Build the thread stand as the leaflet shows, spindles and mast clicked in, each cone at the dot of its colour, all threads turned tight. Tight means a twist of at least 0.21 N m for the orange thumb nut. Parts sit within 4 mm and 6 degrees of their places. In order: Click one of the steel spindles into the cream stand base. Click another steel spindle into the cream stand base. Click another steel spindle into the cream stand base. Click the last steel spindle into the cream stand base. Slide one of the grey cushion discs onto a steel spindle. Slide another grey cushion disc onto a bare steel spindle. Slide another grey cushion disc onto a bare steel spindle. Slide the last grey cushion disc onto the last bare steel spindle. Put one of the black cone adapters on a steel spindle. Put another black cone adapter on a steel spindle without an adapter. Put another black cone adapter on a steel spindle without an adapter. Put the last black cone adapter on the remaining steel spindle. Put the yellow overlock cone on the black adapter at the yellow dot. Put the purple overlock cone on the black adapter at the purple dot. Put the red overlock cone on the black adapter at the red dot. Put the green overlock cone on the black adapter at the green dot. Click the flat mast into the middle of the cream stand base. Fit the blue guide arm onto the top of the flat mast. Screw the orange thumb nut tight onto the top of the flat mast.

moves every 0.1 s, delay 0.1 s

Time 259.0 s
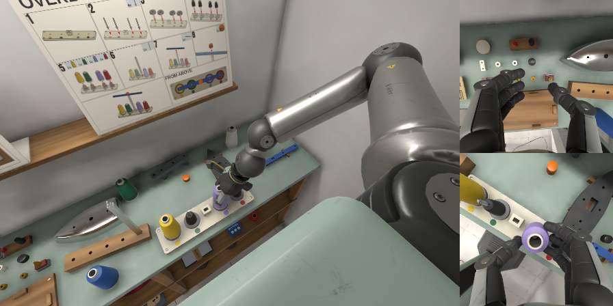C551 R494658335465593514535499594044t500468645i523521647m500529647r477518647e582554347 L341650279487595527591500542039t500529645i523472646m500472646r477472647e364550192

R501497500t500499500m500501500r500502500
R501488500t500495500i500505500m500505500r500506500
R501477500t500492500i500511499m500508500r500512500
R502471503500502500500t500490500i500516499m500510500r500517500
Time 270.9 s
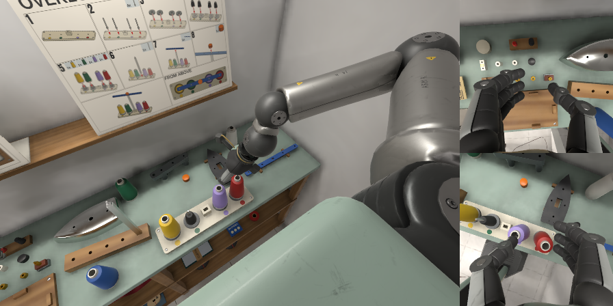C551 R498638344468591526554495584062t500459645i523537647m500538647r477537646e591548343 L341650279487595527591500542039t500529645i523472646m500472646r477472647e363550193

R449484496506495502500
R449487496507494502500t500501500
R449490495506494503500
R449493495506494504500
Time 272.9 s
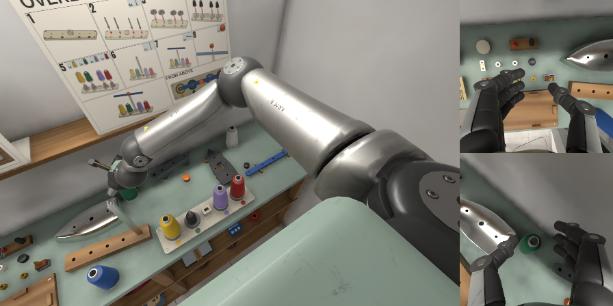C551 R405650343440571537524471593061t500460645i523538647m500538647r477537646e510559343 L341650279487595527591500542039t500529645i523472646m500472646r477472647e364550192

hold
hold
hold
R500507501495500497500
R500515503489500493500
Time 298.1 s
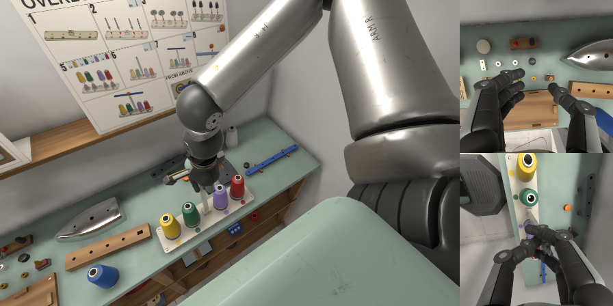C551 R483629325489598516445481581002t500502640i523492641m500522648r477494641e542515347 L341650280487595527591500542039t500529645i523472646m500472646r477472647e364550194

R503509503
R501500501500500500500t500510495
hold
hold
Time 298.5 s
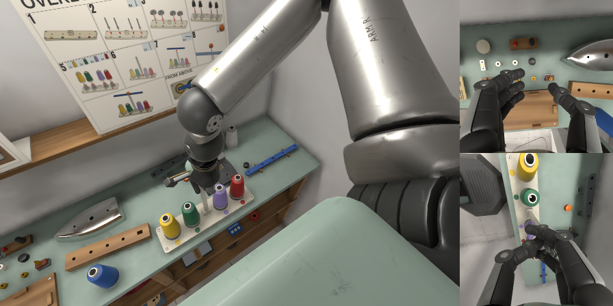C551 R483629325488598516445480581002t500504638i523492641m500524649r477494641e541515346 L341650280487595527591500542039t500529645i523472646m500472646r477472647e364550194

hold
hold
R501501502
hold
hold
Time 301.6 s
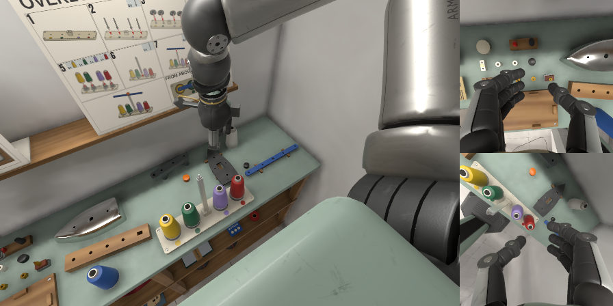C551 R494604348503599515517484597037t500473644i523526647m500528646r477526647e561505340 L341650279487595527591500542039t500529645i523472646m500472646r477472647e364550193

R516516512499518500500
R516516511499518501500
R516516510500519501500
R515516509500518500500
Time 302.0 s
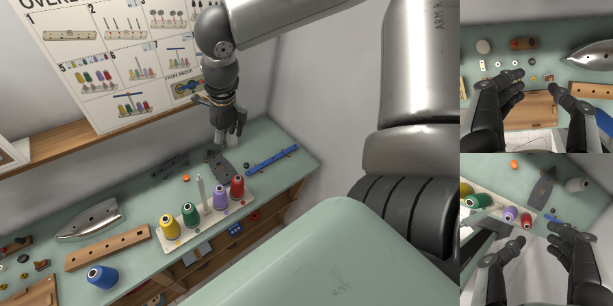C551 R502611354507599512547486587035t500473644i523526647m500526646r477526647e565512343 L341650279487595527591500541039t500529645i523472646m500472646r477472647e364550192

R515517509500518500500
R515517508500518500500e504510504
R515516508500519501500e505510503
R515516508500519501500e506512504
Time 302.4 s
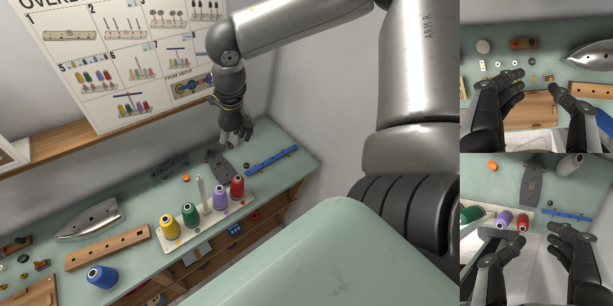C551 R507619358510599510569486571035t500473644i523526647m500526646r477526647e567516344 L341650279487595527591500541039t500529645i523472646m500472646r477472647e364550192

R516517508500518501500e506513504
R515517509500518501500e505511503
R515517509500518501500e505512503
R515516509500519501500
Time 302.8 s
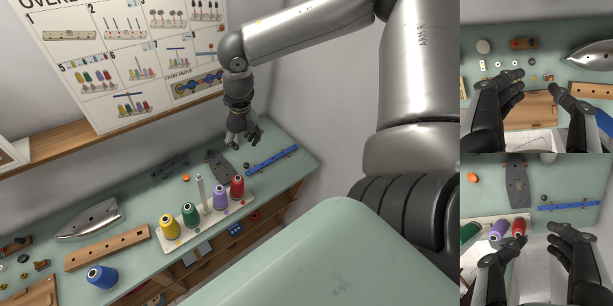C551 R513625362511599507584487552035t500473644i523526647m500526646r477526647e570520345 L341650279487595527591500541039t500529645i523472646m500472646r477472647e364550192

R515516508500519501500
R515517508500518501500
R515517509500518501500e507517503
R515516509500518500500e509521503
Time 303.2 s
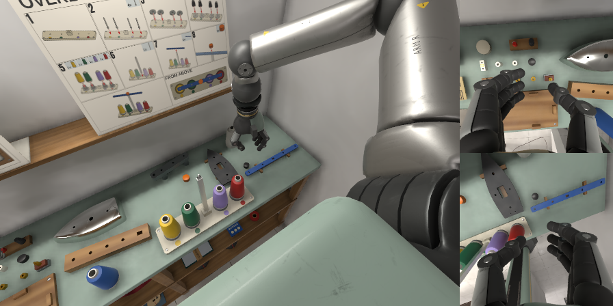C551 R519633366511599503596489526035t500473644i523526647m500526646r477526647e574526346 L341650279487595527591500541039t500529645i523472646m500472646r477472647e364550192

R516516509500518500500
R516517509500518501500
R515517509501518501500
R515517509501518501500
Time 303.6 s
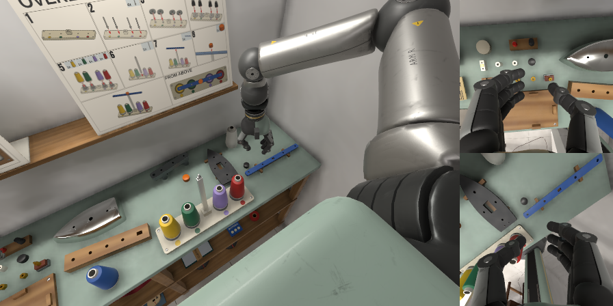C551 R525640370511599499599489499035t500473644i523526647m500526646r477526647e578533347 L341650279487595527591500541039t500529645i523472646m500472646r477472647e364550192

R516518510500519501500e509519500
R517519510500519501500
R517519510501518501500
R516519510501518501500e507516499
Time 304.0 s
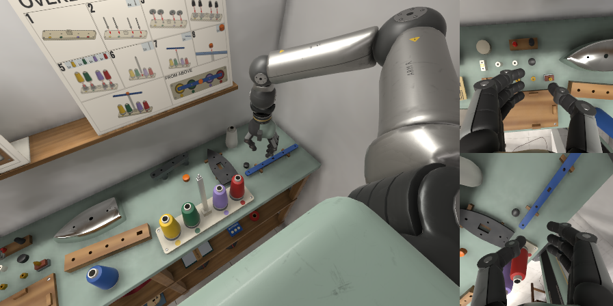C551 R531648374509600496595490472035t500473644i523526647m500526646r477526647e582541347 L341650279487595527591500542039t500529645i523472646m500472646r477472647e364550192

R517519510501518501500e505518499
R517520511501518500500e504516500
R518521512501519501500
R518523512501518501500
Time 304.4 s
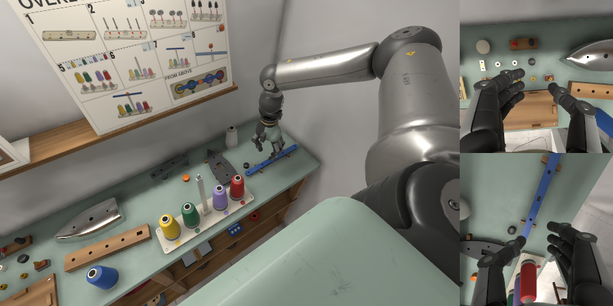C551 R539659380507600495582491444035t500473644i523526647m500526646r477526647e585549346 L341650279487595527591500542039t500529645i523472646m500472646r477472647e364550192

R519524512501518501500
R519525512501518500500
R519525512501517500500
R516523510502514501500
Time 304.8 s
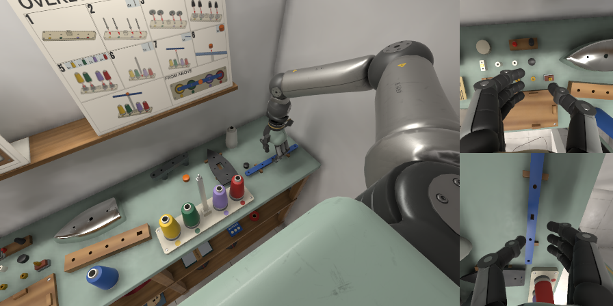C551 R546668385505600494566492426035t500473644i523526647m500526646r477526647e585554346 L341650279487595527591500541039t500529645i523472646m500472646r477472647e364550192

R510516506502509501500
R504508502501504500500
R500501500
R500499499
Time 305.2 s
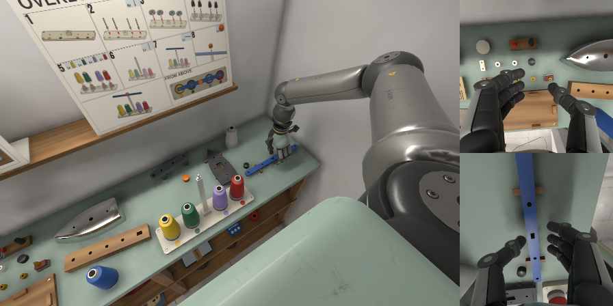C551 R550676388503600494555494416035t500473644i523526647m500526646r477526647e584558346 L341650279487595527591500541039t500529645i523472646m500472646r477472647e363550192

R501499499500500500500
hold
hold
R500499499
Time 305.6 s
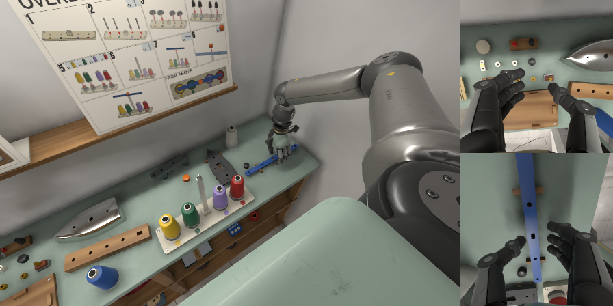C551 R550676388504600494555493416035t500473644i523526647m500526646r477526647e584558346 L341650279487595527591500542039t500529645i523472646m500472646r477472647e364550192

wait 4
R499499498
hold
R500499499
hold
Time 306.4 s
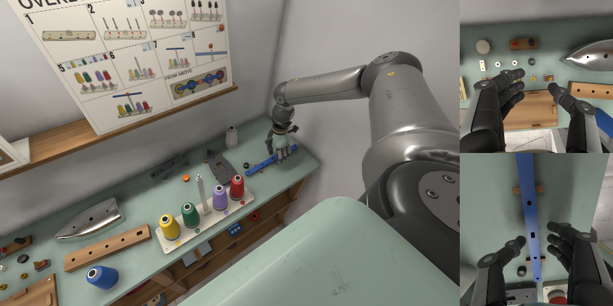C551 R550676388504600494555493417035t500473644i523526647m500526646r477526647e584558346 L341650279487595527591500541039t500529645i523472646m500472646r477472647e364550192

hold
R499505500
R497511501t500501500i500498500m500499500r500497499
R498512500t500504500i500495500m500495500r500494499
R499510500i500495500r500494500
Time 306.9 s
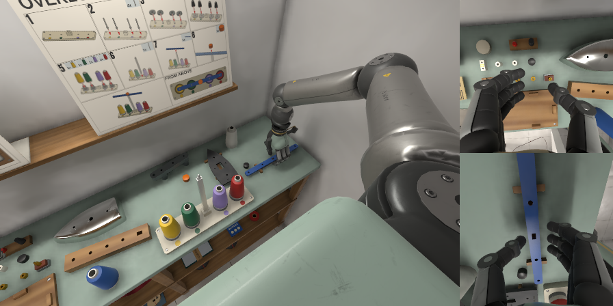C551 R549678389504600494555493416035t500473644i523526647m500526646r477526647e582559347 L341650279487595527591500542039t500529645i523472646m500472646r477472647e364550192

R500506499t500504500i500495500m500495500r500495500
Rt500504501i500495500m500495500r500495500
R501499499t500504500i500495500m500495500r500495500
Rt500504500i500495500m500495500r500495500
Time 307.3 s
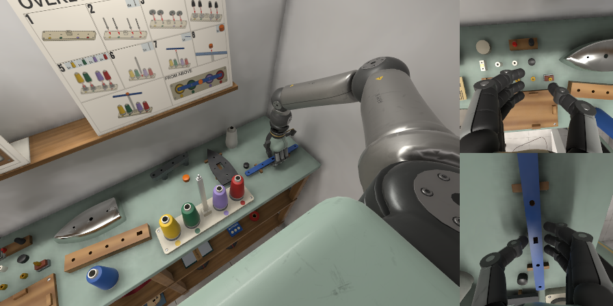C551 R549681389504600494555493416025t500478645i523520647m500520646r477519647e581561347 L341650279487595527591500541039t500529645i523472646m500472646r477472647e364550192

Rt500501500i500495500m500495500r500495500
Rt500499500i500494500m500495500r500500499
Rt500503499i500498499m500499500r500498499
Rt500510497i500497499m500498499r500496499
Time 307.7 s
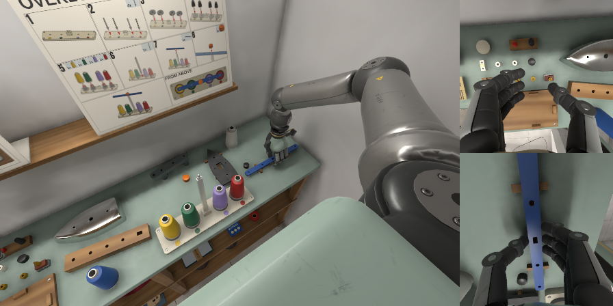C551 R549681389504600494555493416020t500478645i523515647m500516647r477516647e581561347 L341650279487595527591500542039t500529645i523472646m500472646r477472647e364550192

Rt500516494i500495497m500496498r500493498
Rt500516494i500494497m500494497r500492497
Ri500492497m500493497r500491497
hold
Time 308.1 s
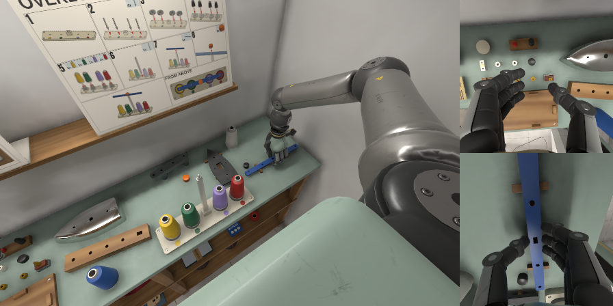C551 R549681389504600494555493416017t500481644i523516647m500516646r477515646e581561347 L341650279487595527591500542039t500529645i523472646m500472646r477472647e364550192

hold
R500492499
R499484498
R496474495500501501500
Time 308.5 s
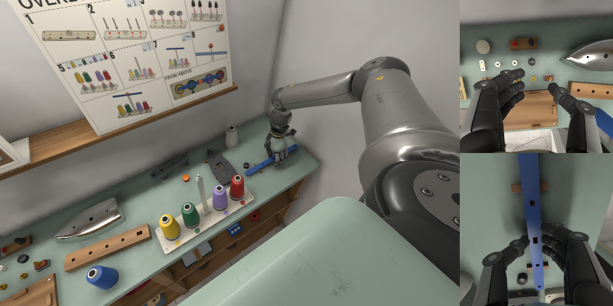C551 R549680388504600494555493417017t500481644i523515646m500515646r477515646e582560347 L341650279487595527591500541039t500529645i523472646m500472646r477472647e364550192

R492466489
R486460484499500503500e514480494
R481457479498500506500
R478456476498500508500
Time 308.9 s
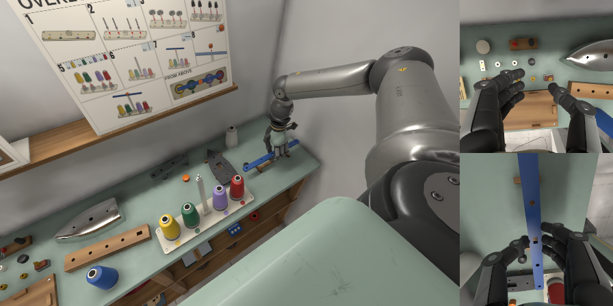C551 R545667385501600494554494416017t500481644i523515646m500515646r477515646e588554344 L341650279487595527591500541039t500529645i523472646m500472646r477472647e364550192

R477458475497500509500
R475458475497500509500
R474460476497500509500
R472460475497500509500
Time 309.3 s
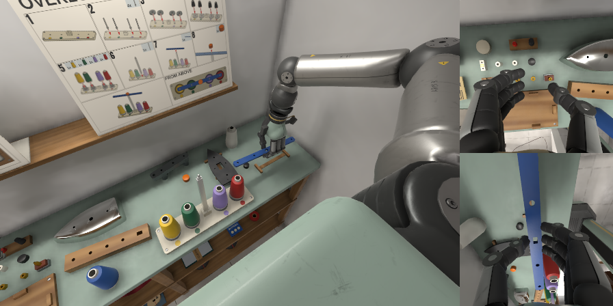C551 R535648375489599491555499416017t500481644i523515646m500515646r477515646e597549339 L341650279487595527591500542039t500529645i523472646m500472646r477472647e364550192

R471461475498500508500
R469462474498500506500
R468464474e492486505
R465465474
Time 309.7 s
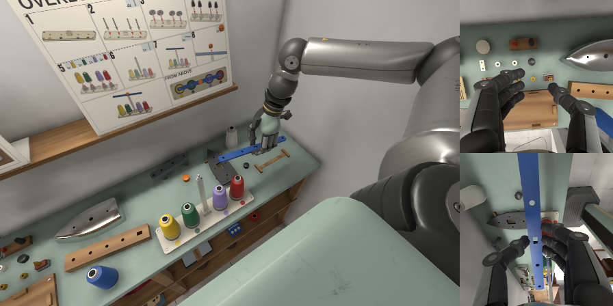C551 R522632364478597489554503416017t500481644i523515646m500515646r477515646e601546336 L341650279487595527591500541039t500529645i523472646m500472646r477472647e363550192

R464467473500499498500
R462469471500499496500e466475517
R462472470501500494500e459463516
R463475467502500492500e449458514
